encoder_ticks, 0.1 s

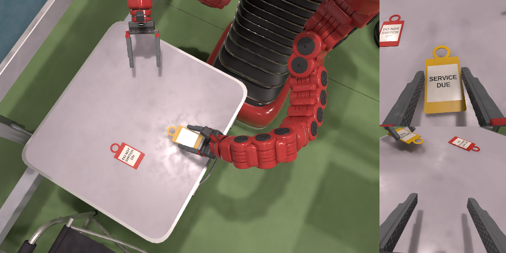R joints 77 5 20 35 113 -33 145, 412 -321 672, 72 41 -56, 50 -87 0, 80. L joints -25 12 28 22 -83 32 -49, 569 -77 648, 3 -74 -67, -100 -5 1, 59. Torso joints 371. Camera 746 31 1612, -22 -11 -97, -47 88 0
2929,2107,2273,2452,3334,1678,3702,80,1762,2182,2363,2295,1100,2414,1489,59,371

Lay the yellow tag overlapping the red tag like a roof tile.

2930,2107,2273,2451,3334,1678,3701,80,1654,2200,2358,2266,1002,2402,1485,50,371
